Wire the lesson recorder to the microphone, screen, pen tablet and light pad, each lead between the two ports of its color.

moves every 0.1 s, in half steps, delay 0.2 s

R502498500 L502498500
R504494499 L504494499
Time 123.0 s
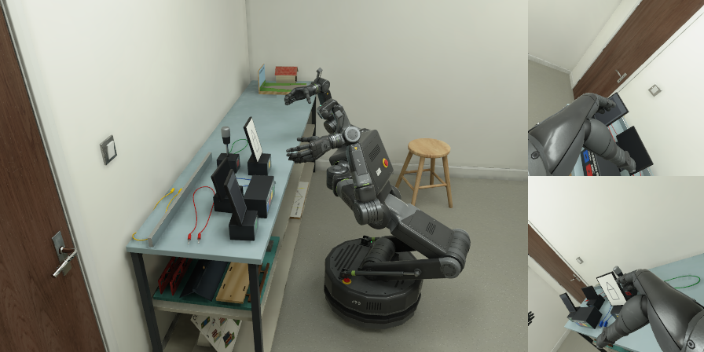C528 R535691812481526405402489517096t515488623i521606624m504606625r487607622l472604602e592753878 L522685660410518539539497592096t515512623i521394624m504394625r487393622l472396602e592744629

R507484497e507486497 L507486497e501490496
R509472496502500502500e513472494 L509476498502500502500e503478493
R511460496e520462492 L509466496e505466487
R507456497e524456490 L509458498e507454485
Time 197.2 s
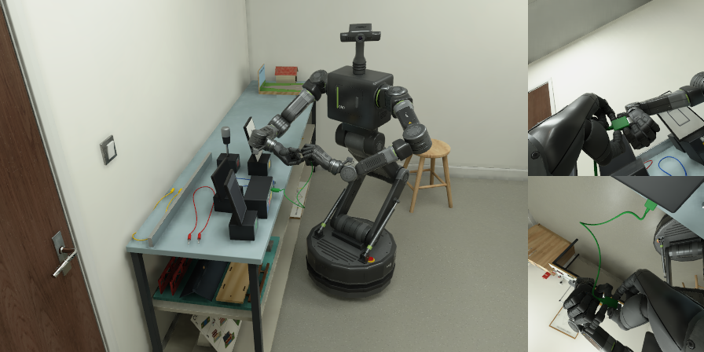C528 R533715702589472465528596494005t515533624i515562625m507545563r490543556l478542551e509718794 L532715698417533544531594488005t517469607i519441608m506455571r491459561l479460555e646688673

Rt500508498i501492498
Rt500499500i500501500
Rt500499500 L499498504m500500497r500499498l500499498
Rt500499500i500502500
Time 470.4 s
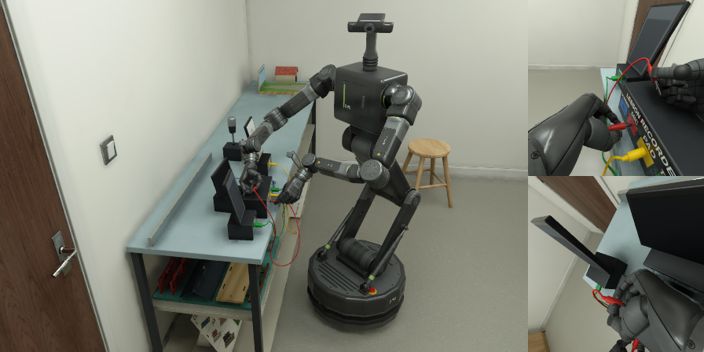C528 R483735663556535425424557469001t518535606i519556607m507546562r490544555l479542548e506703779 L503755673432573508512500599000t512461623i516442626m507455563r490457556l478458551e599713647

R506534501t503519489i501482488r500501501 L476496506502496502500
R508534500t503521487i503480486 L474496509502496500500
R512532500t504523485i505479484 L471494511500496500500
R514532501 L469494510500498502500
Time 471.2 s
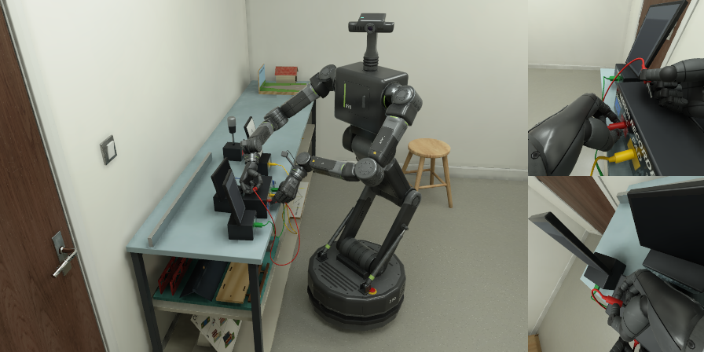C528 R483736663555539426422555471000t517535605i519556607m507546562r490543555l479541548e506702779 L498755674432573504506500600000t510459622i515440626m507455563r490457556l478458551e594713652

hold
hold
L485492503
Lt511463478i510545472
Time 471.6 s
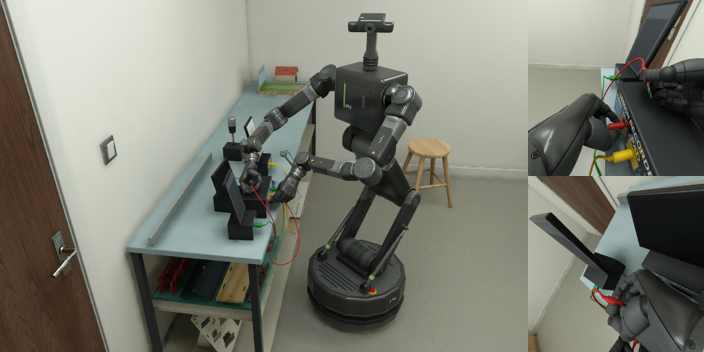C528 R482736664555539426421554471000t517535605i519556607m507546562r490543555l479541548e505702779 L497755675432573503505501600000t510458622i515439626m507455563r490457556l478458551e594713653

R515518495495500493500 L494496501500504502500t509470485i508541478m500500502r500500501l501501501e495492493
R507500497498502500500 L502498498500506502500t507489496i504521492m500502504r500500504l501503503
R503490496498502500500 L502498498500508500500t505508502i500501499m500501507r500501506l501502507
R502484498 L502498498500510500500t504510502i499496499r500502508l500501504
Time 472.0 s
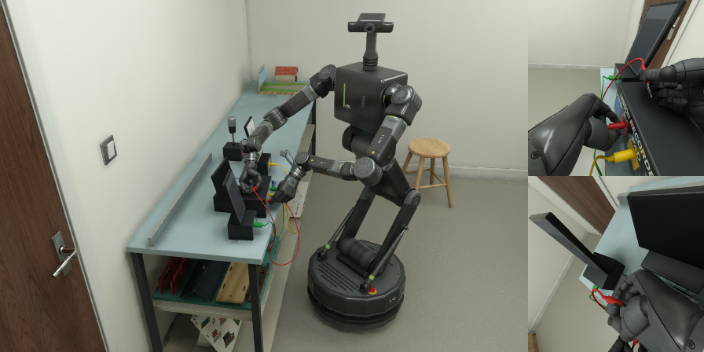C528 R482736664555542427421554472000t517535605i519556607m507546562r490543556l479542549e505701780 L498756675432573504507501600000t511460623i516440626m507456565r490457558l479459552e594713652

R502484500 L502496500500508502500t504510501i498495499m500500503r500502507l500501503
R504486503t503520487i504481486 L504498501500506502500t502507501m499500502r500502506l500500502
R504490501496500499500t502516491i503485490m500500499r500501498l500500499 Lt500502500m499500502
Rt502512494i503488493m500500498 Li500500501r500500503l500500502
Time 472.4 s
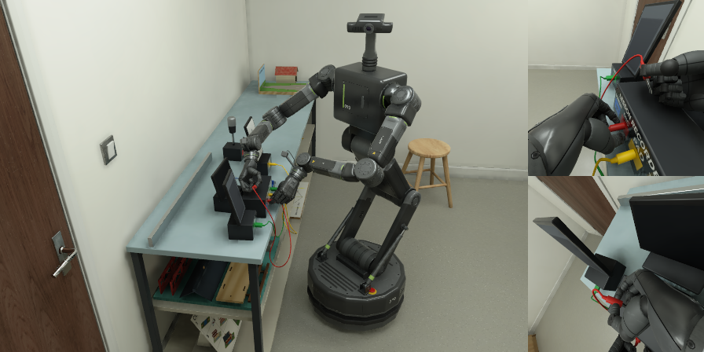C528 R482734664554540426421554471000t517535605i519556607m507546562r490543556l478542551e505701780 L498755675432573508512501599009t516471624i515436625m507456570r490460566l478461557e595712650

Rt502510495i502490494m500500499r500500499 Li500501500m500500502
Li500501500m500500502
Lt500499500m500500502
Lr500499500
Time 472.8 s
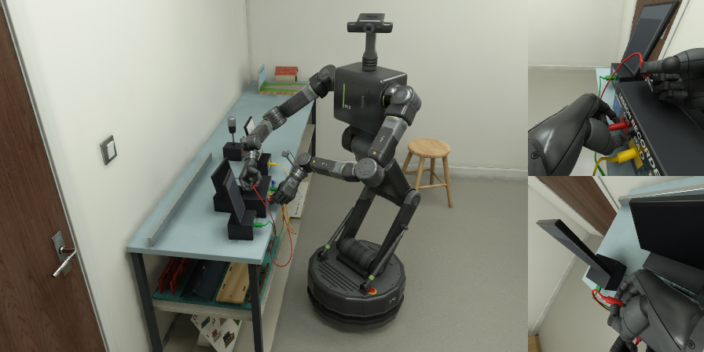C528 R482733664555539426421554471001t518535606i520556608m507546561r490544555l478542550e505701780 L498755675432573508513501599009t515471624i515436625m506456572r490461568l478461559e595712650

Rt502511494m500500501r500500501l501500501 Lm500500501
R502498500502500500500 Lr500499499
hold
hold
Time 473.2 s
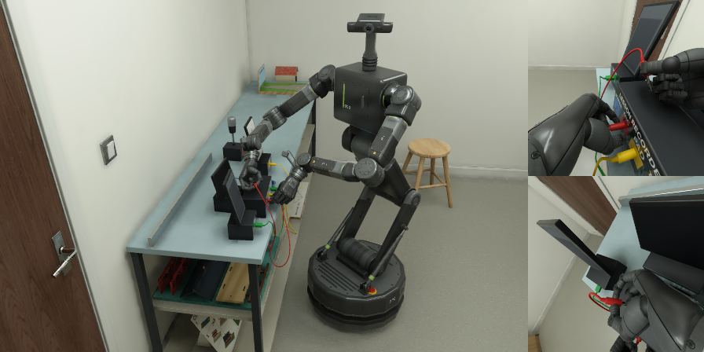C528 R482733664555539426421554471001t517535606i523556608m507546562r490544555l478542550e505701780 L498755675432573508513501599008t515470624i515436625m506457574r490460568l478461559e595712650

hold
Lr500500499
hold
hold
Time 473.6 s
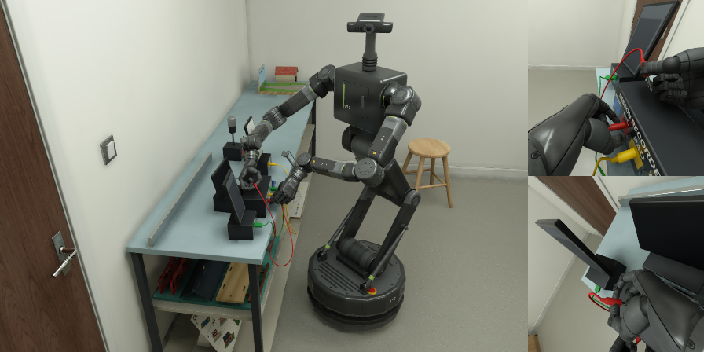C528 R482733664555539426421555471001t517535606i523556608m507546562r490544556l478542551e505701780 L498756675432573508513501599008t515470624i515436625m506457574r490460566l478461559e595712650

hold
hold
Rt504511494 Lr500500501
hold
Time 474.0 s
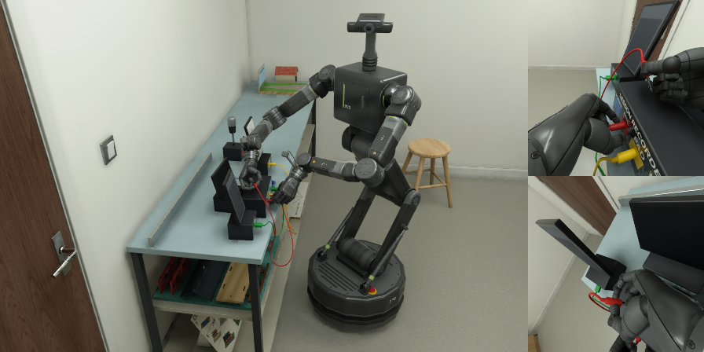C528 R482733664555539426421555471001t517535606i523556608m507546562r490544556l478542551e505701780 L498756675432573508513501599008t515470624i515436625m506457574r490460566l478461559e596712650

hold
hold
hold
hold
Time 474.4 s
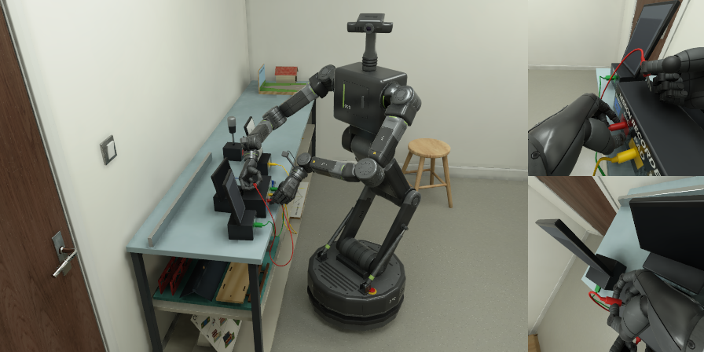C528 R482733664555539426421555471001t518535606i523556608m507546562r490544556l478542551e505701780 L498756675432573508513501599008t515470624i515436625m506457574r490460566l478461559e596712650

hold
hold
hold
hold
hold
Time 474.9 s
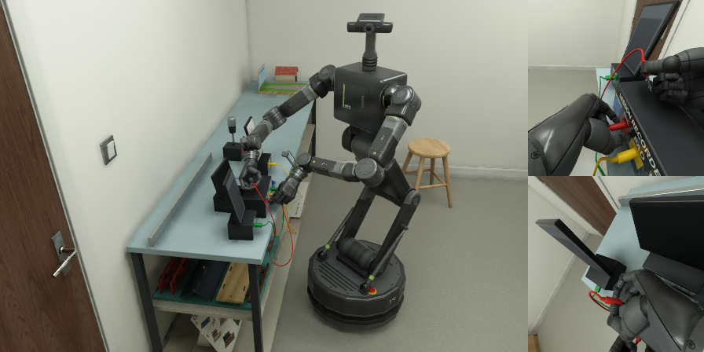C528 R482733664555539426421555471001t518535606i523556608m507546562r490544556l478542551e505701780 L498756675432573508513501599008t515470624i515436625m506457574r490460566l478461559e596712650

hold
Rt504511494i498489493
hold
L502496500
R502496498 L504490501
R502492500498502502500 L506478499
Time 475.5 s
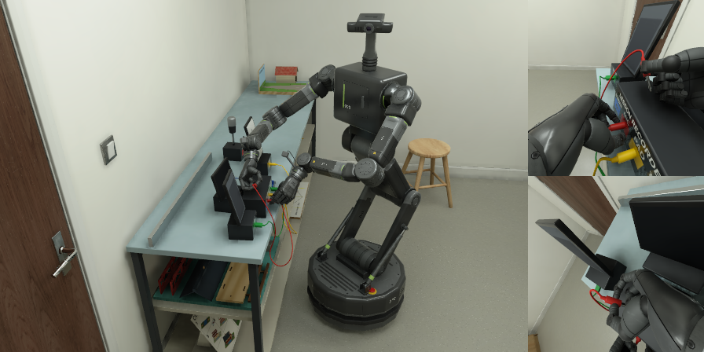C528 R482733664555539426421555471001t520534606i522556608m507546562r490544556l478542551e505701780 L498756675432573508513501599008t515470624i515436625m506457574r490460566l478461559e596712650

R502488500 L513462498
R504484501500500500500 L519446498
R504476499 L525436499e505482474
R504474499 L525440495498502500500e505480473
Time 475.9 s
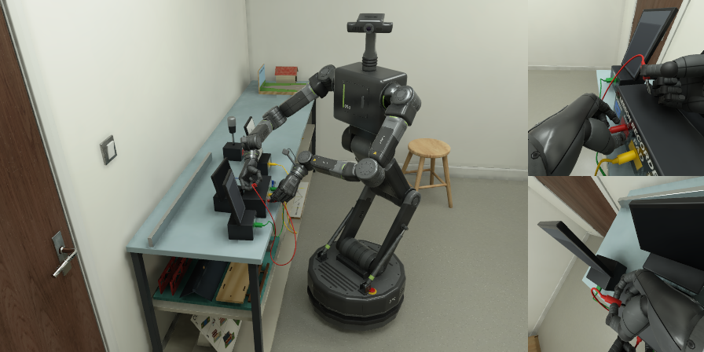C528 R482732664554539425421554471001t520534606i522556608m507546562r490544556l478542551e505701781 L499752675432573508513501599008t515470624i515436625m506457574r490460566l478461559e596712648

R504476499500498502500 L524456492496504501500e509484475
R506474499500494502500 L523470486494508501500
R511466498500492502500 L526470483491512502500
R517460497502490502500 L531464476489514502500
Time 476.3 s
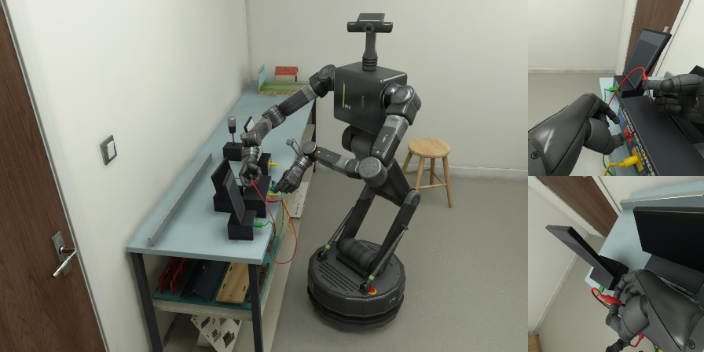C528 R483728664555539426421554470001t521534606i522556608m507546562r490544556l478542551e504699781 L504740674432573508514503599008t515470624i515436625m506457574r490460566l478461559e599708642

R523452496503488505500e484476497 L539456467487518502500
R527446497503486505500e482472497 L543448459485522503500
R535442499501484504500e484474497 L544442450481526502500
R543442498501482504500 L544438443481526502500
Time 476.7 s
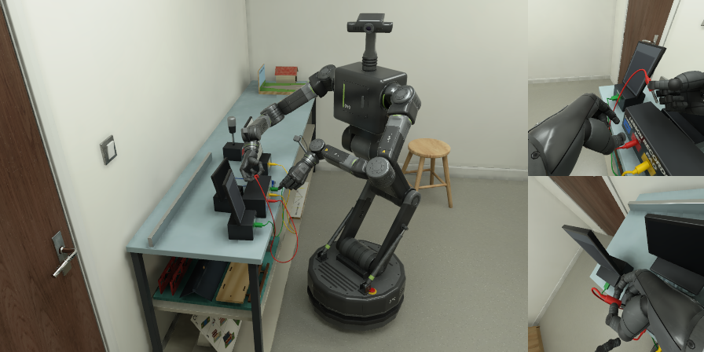C528 R486719663559542431422552465001t521534606i522556608m507546562r490544556l478542551e501695780 L510732668432573510525511596008t515470624i515436625m506457574r490460566l478461559e607702631

R549444499501482506500 L542436439481526504500e576430433
R553446502501482506500 L541436437481528504500
R558452503503482505500 L537436434479528502500
R562460506503482505500 L533438433479528502500
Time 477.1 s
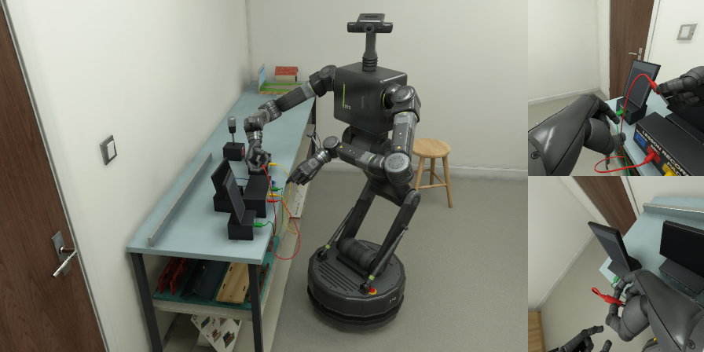C528 R495708663565544439425550456001t521534606i522556608m507546562r490544556l478542551e499690780 L519720657432573512542524587008t515470624i515436625m506457574r490460566l478461559e622689618

R564464506501482504500 L530440430481528504500
R566468509501482504500 L528442428481528504500e590428479
R566474507501482504500 L526442430481526502500e580430487
R564480508503482505500 L523444435483524503500e570440495
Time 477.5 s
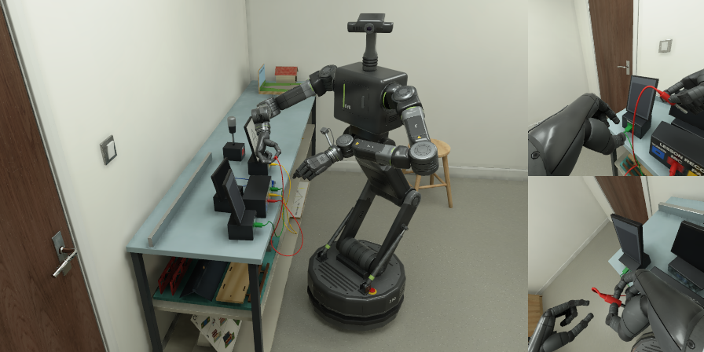C528 R506702664570548447429548449001t521534606i522556608m507546562r490544556l478542551e498688779 L525710645434574515556535575008t515470624i515436625m506457574r490460566l478461559e636678613

R559484509501484504500 L520450439483524503500
R553488508501486504500 L517456446485522503500
R545492509502488502500 L513462454487518502500
R537492507502490502500 L510468461489514502500
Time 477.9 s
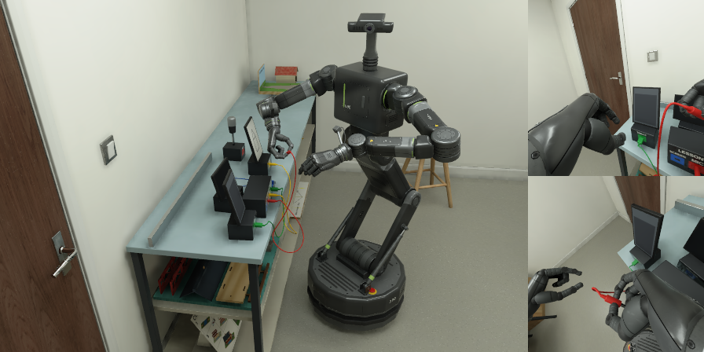C528 R520697666575551457434547441001t521534606i522556608m507546562r490544556l478542551e497687777 L530698629436575517568546557008t515470624i515436625m506457574r490460566l478461559e654664611

R531494508500492502500 L508472467491512502500
R525494507500494502500 L507478477493510503500
R519496506 L505482485494508501500
R511496504500498500500 L502488490
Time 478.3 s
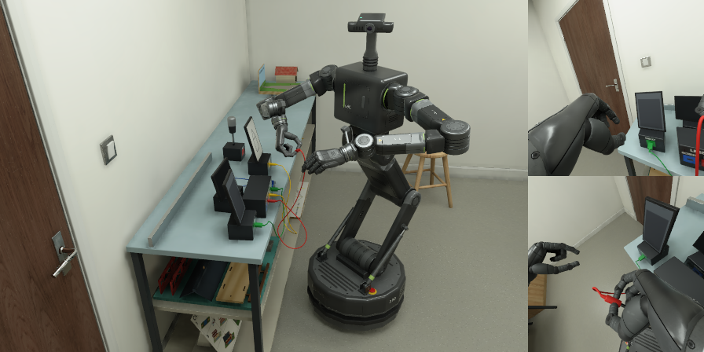C528 R528696667576553462437546437001t521534606i522556608m507546562r490544556l478542551e497687776 L533692621436575518573550546008t515470624i515436625m506457574r490460566l478461559e658659612

R506498503500498500500
hold
L501498504
hold
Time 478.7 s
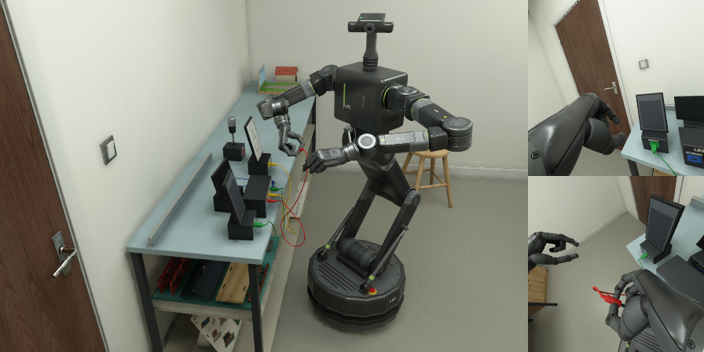C528 R530696668577553464438546436001t521534606i522556608m507546562r490544556l478542551e497687776 L533690619437575519574551543008t515470624i515436625m506457574r490460566l478461559e659658612

hold
hold
L499498504
R499498506 L499498506
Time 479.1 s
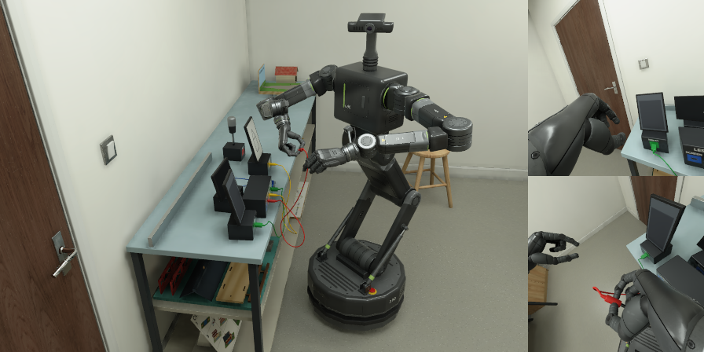C528 R530696668577553464438546436001t521534606i522556608m507546562r490544556l478542551e497687775 L533690619437575519574551544008t515470624i515436625m506457574r490460566l478461559e659658612

hold
R499498506
hold
hold
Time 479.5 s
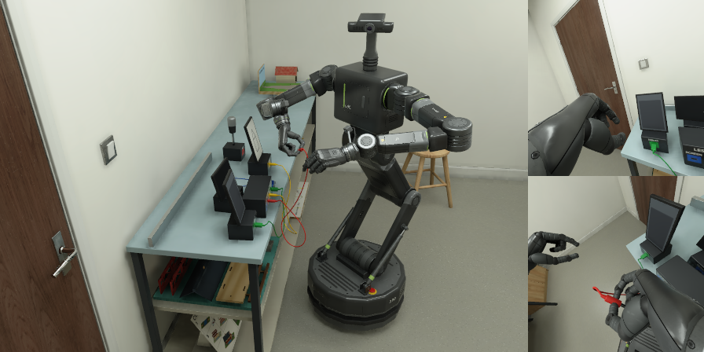C528 R529696668577553464438546436001t521534606i522556608m507546562r490544556l478542551e497687776 L533690619437575519574551544008t515470624i515436625m506457574r490460566l478461559e658658612

hold
hold
hold
hold
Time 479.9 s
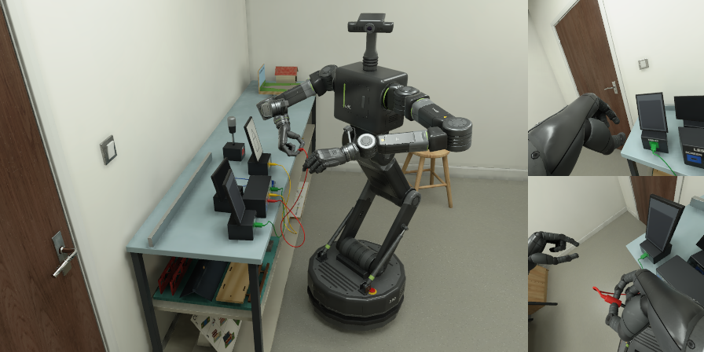C528 R529696668577553464438546436001t521534606i522556608m507546562r490544556l478542551e497687776 L533690619437575519574551544008t515470624i515436625m506457574r490460566l478461559e658658612

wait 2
B499499499
B496494497
L501496506 B491487494
B486479491
B481471487
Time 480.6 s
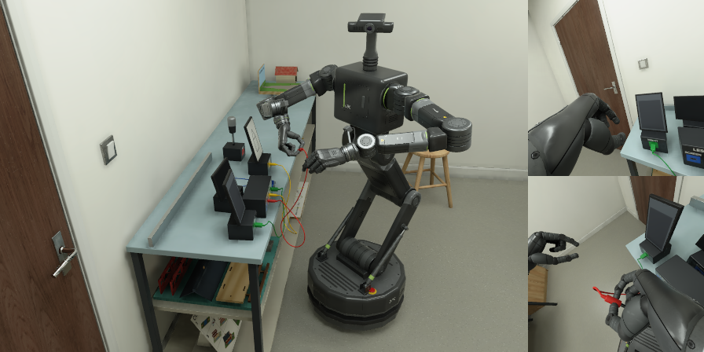C528 R529697670576553464438546437001t521534606i522556608m507546562r490544556l478542551e497687780 L532691620437575519574551543008t515470624i515436625m506457574r490460566l478461559e657658615

B476464483
B472458481
B468453479
B465449476
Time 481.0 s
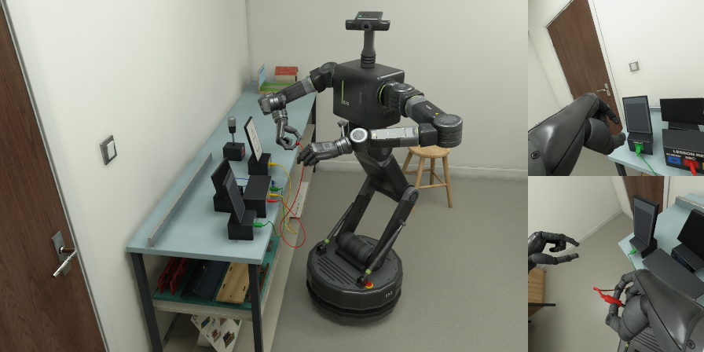C528 R526696690575553460435546439001t521534606i522556608m507546562r490544556l478542551e499687803 L527690641438575522576551540008t515470624i515436625m506457574r490460566l478461559e651658630

B463446474
B461443473
B460442474
B461443474
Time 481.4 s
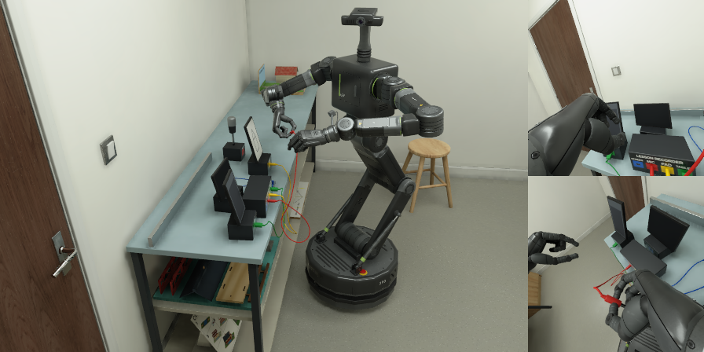C528 R523696718572553456431546444001t521534606i522556608m507546562r490544556l478542551e503687829 L521690669439575525578551535008t515470624i515436625m506457574r490460566l478461559e645658648

Rt501511495 B461444474
B462445474
B465449476
B468453478
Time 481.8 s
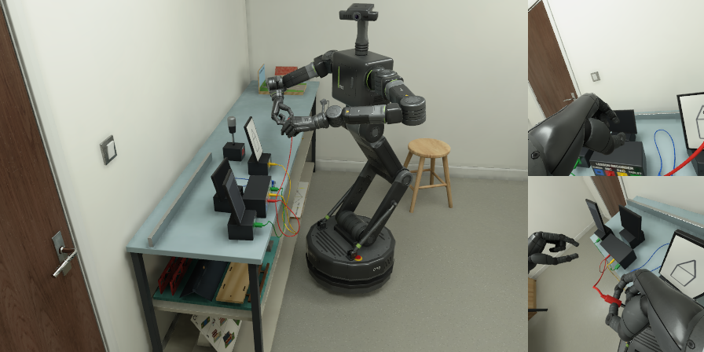C528 R521696755568553450427546449001t521534606i522556608m507546562r490544556l478542551e510687867 L516690706442575530581551529008t515470624i515436625m506457574r490460566l478461559e638658675

B472458480
B476464483
B480471487
B485478490
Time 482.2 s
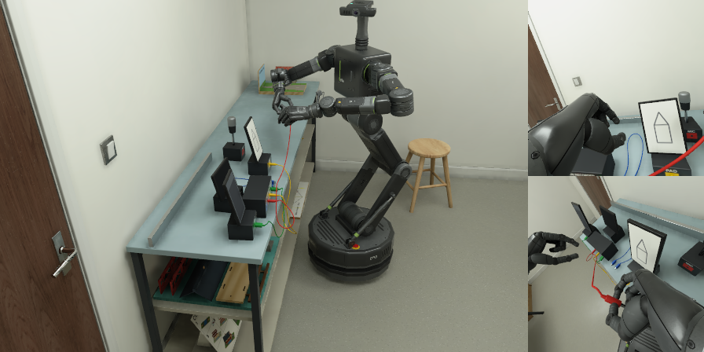C528 R523696786565553445424546454001t521534606i522556608m507546562r490544556l478542551e519687898 L514690738444575534583551523008t515470624i515436625m506457574r490460566l478461559e633658698

B491485493
B496493497
hold
hold
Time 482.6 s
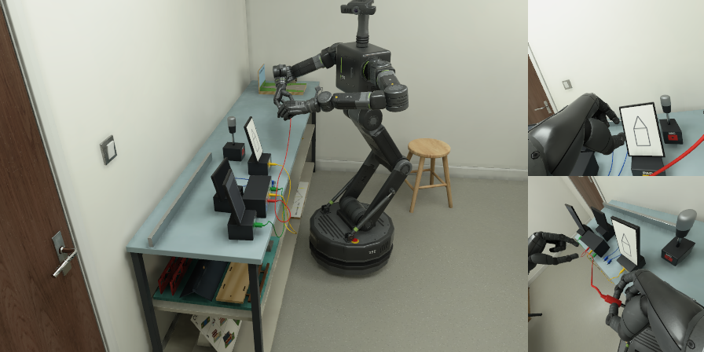C528 R524696801563553443422546457001t520534606i522556608m507546562r490544556l478542551e524687913 L514690754445575535583551520008t515470624i515436625m506457574r490460566l478461559e632658710

hold
hold
hold
hold
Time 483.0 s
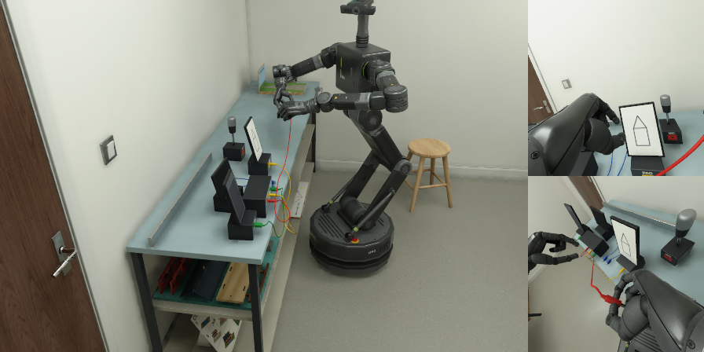C528 R524697800563553443422546457001t520534606i522556608m507546562r490544556l478542551e524687913 L513691752445575536583551521008t515470624i515436625m506457574r490460566l478461559e632658710

R502500502 L501500504
R502510500e503520494 L500510502e502522500
R502522502e503542493 L500522500e502544500
R502538502e503558493 L502538500e502560500
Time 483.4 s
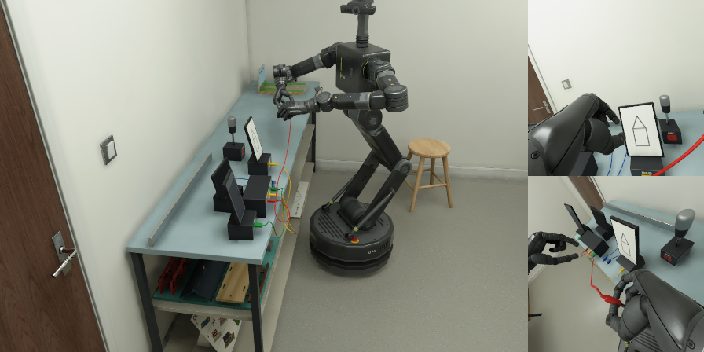C528 R524696801563553443422546457001t520534606i522556608m507546562r490544556l478542551e524687913 L513690753445575536583551520008t515470624i515436625m506457574r490460566l478461559e632658710

R502546502e503564493 L502546502e502566500
R502556502e505568493 L501554504500500500500e502570500
R499552504e503564494 L501552504e500566500
R499544504e499558496 L501546504e500558500
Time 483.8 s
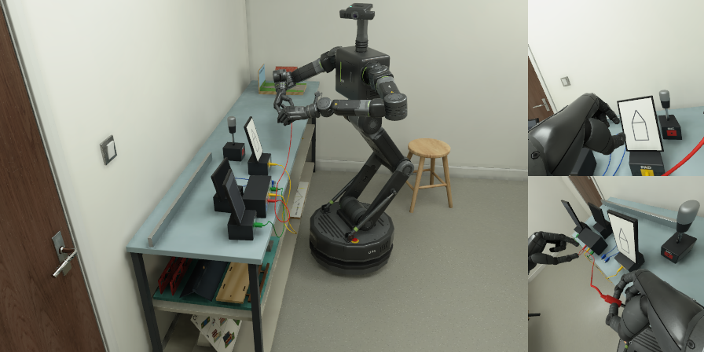C528 R524705801563553443422546457001t520534606i522556608m507546562r490544556l478542551e525701912 L513699753445575536583551521008t515470624i515436625m506457574r490460566l478461559e632672710

R500540502e497554495 L500540502e500554498
R502542502500500498500e497554495 L500542502e498554498
R502542502e497554495 L500542502e498554498
R502542502e497554495 L502542502e500554498
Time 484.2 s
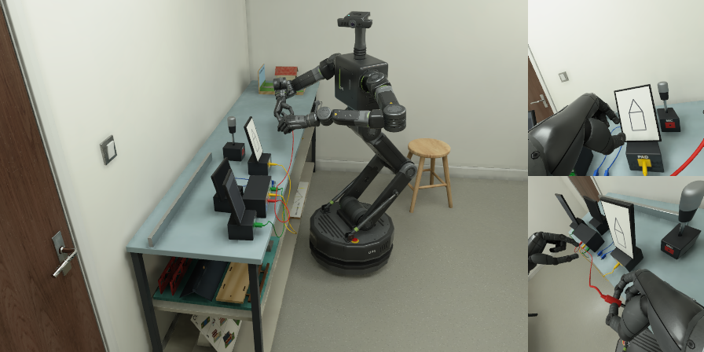C528 R524716801563553443422546457001t520534606i522556608m507546562r490544556l478542551e525712911 L513710753445575536584551521008t515470624i515436625m506457574r490460566l478461559e632684710

R502538502e495552495 L502538502e500552498
R500536502e493552495 L501536504e498550498
R500538502e493554495 L501536504e498550498
R501542504e493558495 L502542502e498554498
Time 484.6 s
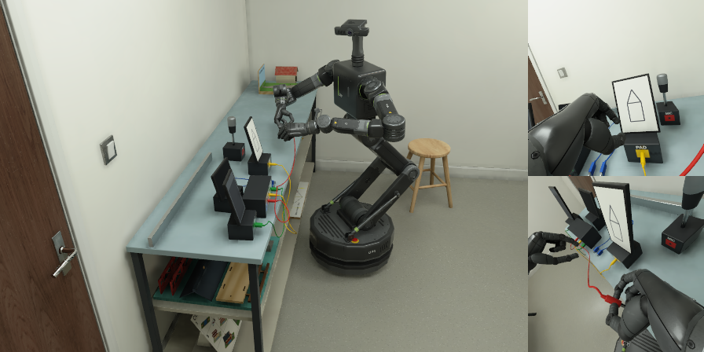C528 R524723801564553444423547457001t520534606i522556608m507546562r490544556l478542551e524721910 L513718753445575536584551521008t515470624i515436625m506457574r490460566l478461559e632692710

R501542504e493560495 L502540502e498556498
R502538502e491558492 L502538502e498556498
R502526502e488554488 L502526502e498552498
R502512502500500502500e490536488 Le500536498
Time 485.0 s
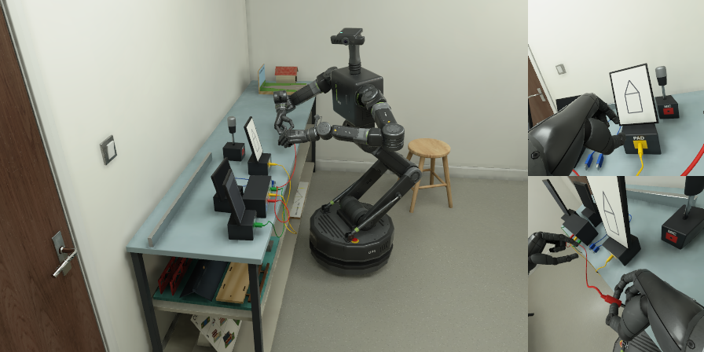C528 R524733801563553443423547457001t520535606i522556608m507546562r490544556l478542551e523735908 L513727753445575536584551521008t515470624i515436625m506457574r490460566l478461559e632706709

R504500503e497518493
L503494505
hold
hold
